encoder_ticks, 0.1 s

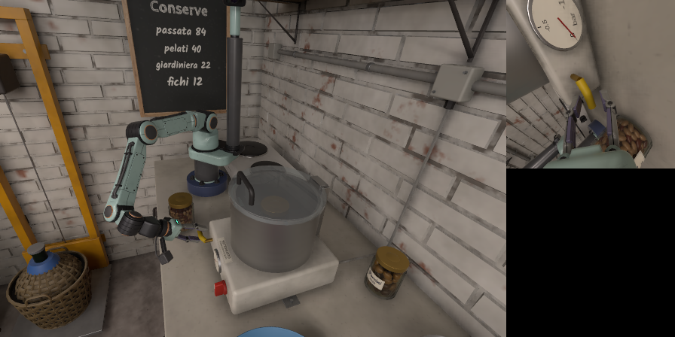R joints 3 76 16 69 -64 72 12, 309 174 57, -70 43 -56, 41 -41 -82, 32. Camera 761 525 586, -81 -34 -47, -41 91 5
2085,2917,2228,2832,1324,2871,2185,32

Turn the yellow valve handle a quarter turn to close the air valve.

2085,2917,2228,2832,1324,2871,2185,0
